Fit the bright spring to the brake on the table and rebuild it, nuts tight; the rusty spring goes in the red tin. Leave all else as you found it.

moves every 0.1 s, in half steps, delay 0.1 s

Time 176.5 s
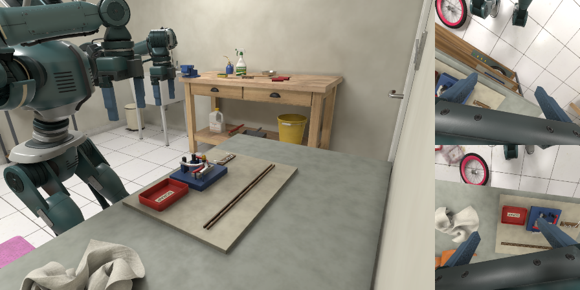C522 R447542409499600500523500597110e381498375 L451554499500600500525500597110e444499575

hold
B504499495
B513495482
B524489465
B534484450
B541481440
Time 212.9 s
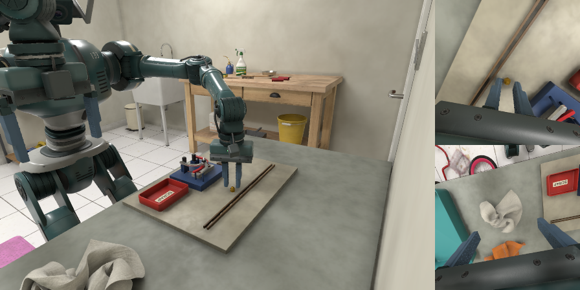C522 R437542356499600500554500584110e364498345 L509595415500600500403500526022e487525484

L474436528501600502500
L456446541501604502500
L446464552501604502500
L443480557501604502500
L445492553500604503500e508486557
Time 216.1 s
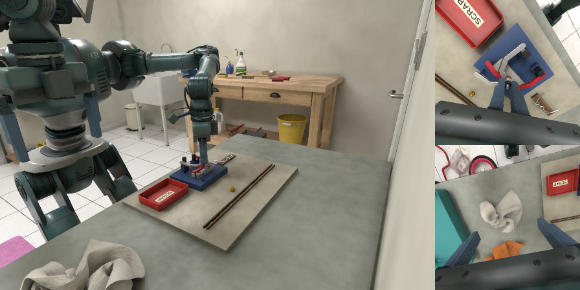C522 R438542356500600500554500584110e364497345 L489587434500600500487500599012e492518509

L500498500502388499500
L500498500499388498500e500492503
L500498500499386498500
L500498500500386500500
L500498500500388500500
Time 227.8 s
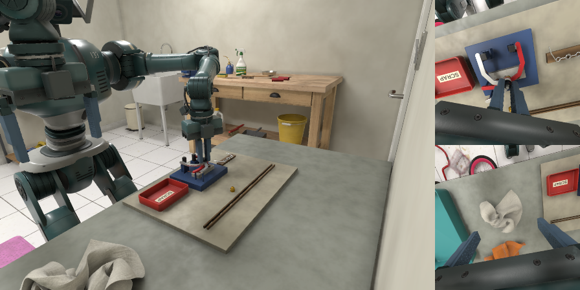C522 R437542356499600500554500584110e364498345 L489586434500600500589500546013e492519509

L502498499500450500500e500492503
L502498499499408498500
L500498500499388498500
L500498500499384498500
L500498500500384500500e500492503
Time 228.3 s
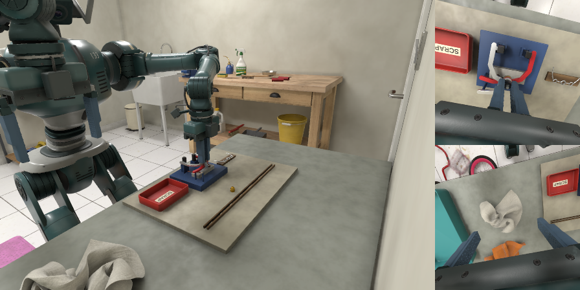C522 R437542356499600500554500584110e364498345 L489586434500600500550500587012e492518509

L502498499500386500500
L502498499502386499500
L502498499500384497500
L502498499499384498500
L502498499499384498500
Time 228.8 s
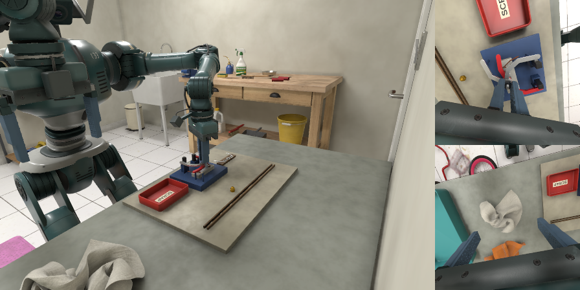C522 R437542356499600500554500584110e364498345 L489586434500600500446500584012e492517508

L502496499499384498500e499490496
L502496499499384498500
L502496499500384497500
L502496499502386499500
L502496499500386500500
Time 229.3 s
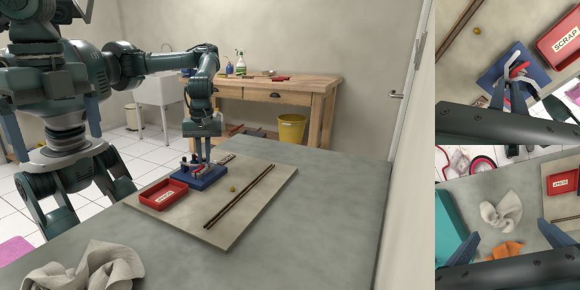C522 R438542356499600500554500584110e364498345 L489586434500600500400500491012e492516508

L502496499499384498500e500490503
L502496499499384498500
L502496499500384497500
L502496499500384497500
L502496499500384497500
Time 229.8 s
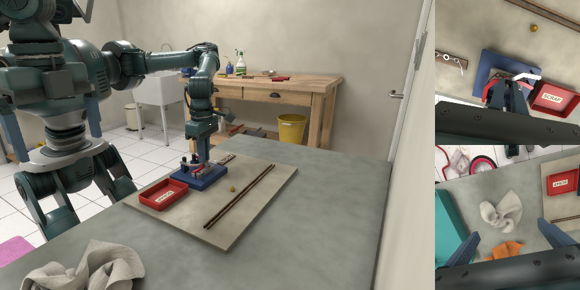C522 R437542356499600500554500584110e364497345 L489586434500600500462500407012e492515508

L502496499499384498500e499488498
L502496499499386498500
L502494499500386500500
L502494499500392500500
L502494499500432500500
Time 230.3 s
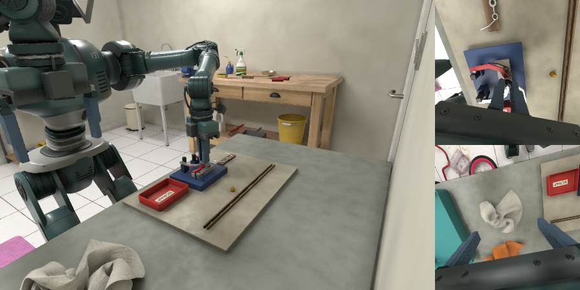C522 R437542356499600500554500584110e364498345 L489586434500600500564500423012e492514508

hold
L502496499499496498500
hold
hold
L502496499500502500510
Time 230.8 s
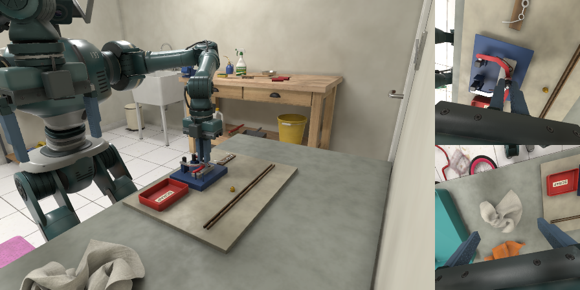C522 R437542356499600500554500584110e364498345 L489586434500600500585500447012e492514508

L502496499500502500508
hold
L498500501
L498500501500508500500
L498502501500548500500
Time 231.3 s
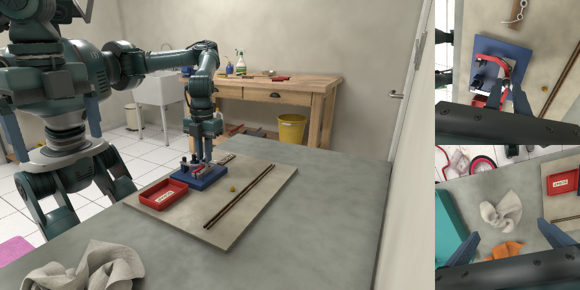C522 R438542356499600500554500584110e364498345 L489585434500600500584500446020e492513508

L500504500500592500500
L500504500500612500500e500504497
L500502500500614500500
L500500500500616500500
L501500502500616500500
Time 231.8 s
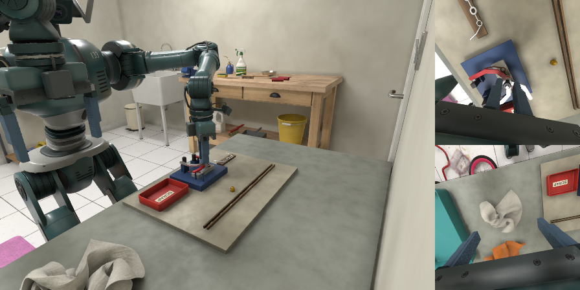C522 R438542356499600500554500584110e364497345 L489586434500600500521500402020e492515508

L500500500500614500500
L500500500500614500500e500500500
L500500500500616500500
L500500500500616500500
L500500500501616502500
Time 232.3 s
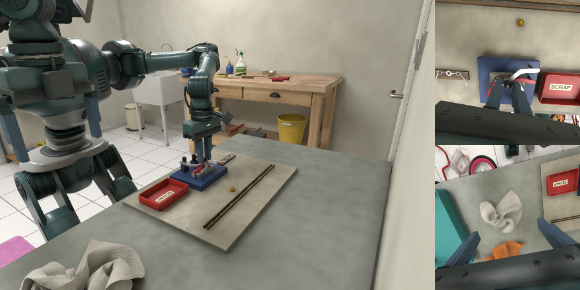C522 R437542356499600500554500584110e364497345 L489586434500600500423500436020e492516508

L500500500501616502500e500498503
L500500500500616500500
L500500500500616500500
L500500500501614502500
L500500500501614502500
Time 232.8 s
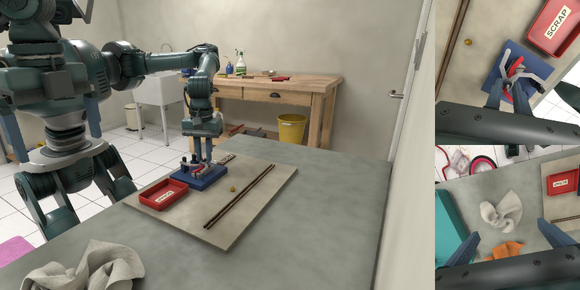C522 R437542356499600500554500584110e364498345 L489586434501600500408500539020e492516508

L500500500498616501500e500498500
L500500500498616501500
L500498500500616500500
L500500500500616500500
L500500500501614502500
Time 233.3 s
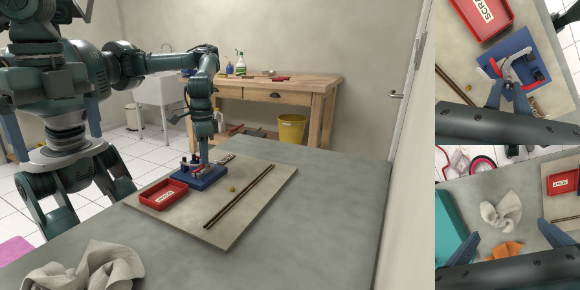C522 R437542356499600500554500584110e364498345 L489586434500600500492500600020e492517509

L500500500501614502500
L500500500500616500500e500500500
L500500500500608500487
L500500500500566500500
L500502500500524500500
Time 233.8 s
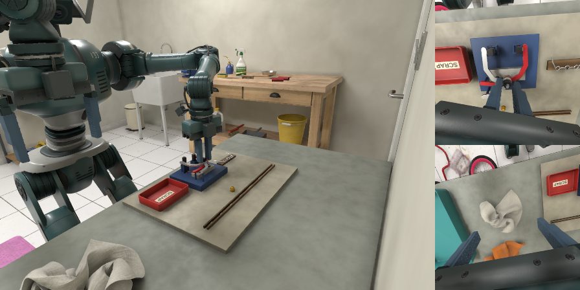C522 R437542356499600500554500584110e364498345 L489586434500600500584500555019e492518509

hold
L500500500500492500500
L500500500500450500500
L500500500500408500500e500496500
L500500500500388500500
